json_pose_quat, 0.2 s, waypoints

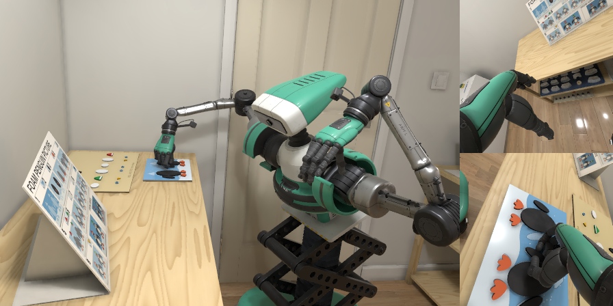R 408 -508 9, -11 -12 -99, 61 77 -16, 4, tips 18 33 106, 18 61 108, 7 43 72, -10 41 64, -22 39 58. L 339 330 273, 1 0 -100, -100 1 -1, 96, tips 15 12 123, 21 -106 124, 4 -106 125, -13 -107 122, -28 -104 102. Base. Camera 946 951 561, -47 -83 -29, -88 48 7
{"right": {"position": [0.408, -0.508, 0.009], "rotation": [0.033, -0.327, -0.941, 0.076], "gripper": 0.004, "thumb": [0.018, 0.033, 0.106], "index": [0.018, 0.061, 0.108], "middle": [0.007, 0.043, 0.072], "ring": [-0.010, 0.041, 0.064], "little": [-0.022, 0.039, 0.058]}, "left": {"position": [0.339, 0.330, 0.273], "rotation": [0.003, -0.705, 0.709, -0.004], "gripper": 0.096, "thumb": [0.015, 0.012, 0.123], "index": [0.021, -0.106, 0.124], "middle": [0.004, -0.106, 0.125], "ring": [-0.013, -0.107, 0.122], "little": [-0.028, -0.104, 0.102]}, "base": [0.000, 0.000, 0.000]}

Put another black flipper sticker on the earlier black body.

{"right": {"gripper": 0.007, "thumb": [0.018, 0.030, 0.106], "index": [0.018, 0.063, 0.108], "little": [-0.021, 0.039, 0.058]}}
